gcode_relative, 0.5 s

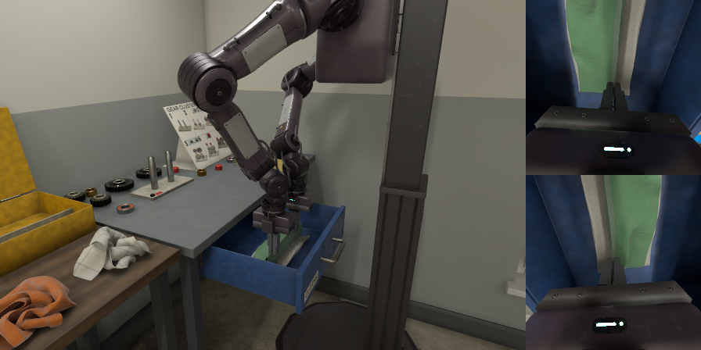R 202 38 720, 0 0 -100, 100 0 0, 2. L 202 198 719, 0 1 -100, -100 0 0, 2. Base. Camera -153 954 1237, 43 -84 -32, -89 -45 -1

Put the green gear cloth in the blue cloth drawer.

T1 G91 G1 X-23.9 Y0.0 Z-22.8 A0.0 B0.0 C0.0 S0.0
T2 G91 G1 X-24.1 Y0.2 Z-23.0 A0.0 B0.0 C0.0 S0.0
